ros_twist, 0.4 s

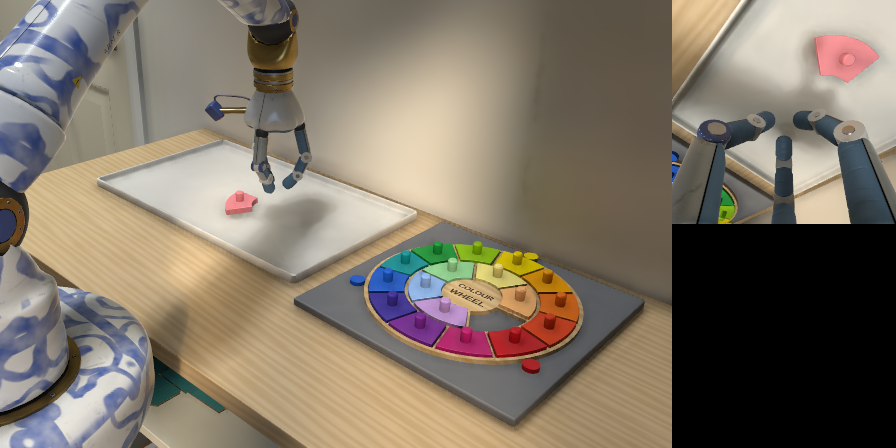R 599 181 82, -1 -2 -100, 95 30 -1, 22, tips 0 -19 147, 17 10 147, -16 9 146. Base. Camera -146 -610 543, 67 59 -44, 67 -74 3

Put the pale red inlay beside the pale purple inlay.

twist: {linear: {x: 0.007, y: 0.200, z: -0.040}, angular: {x: 0.01, y: -0.02, z: -0.82}}
gripper: {position: 0.021}
thumb: {thumb_x: 0.000, thumb_y: 0.000, thumb_z: 0.000}
index: {index_x: 0.000, index_y: 0.000, index_z: 0.000}
middle: {middle_x: 0.000, middle_y: 0.000, middle_z: 0.000}
cmd_vel: {linear: {x: 0.000, y: 0.000}, angular: {z: 0.000}}
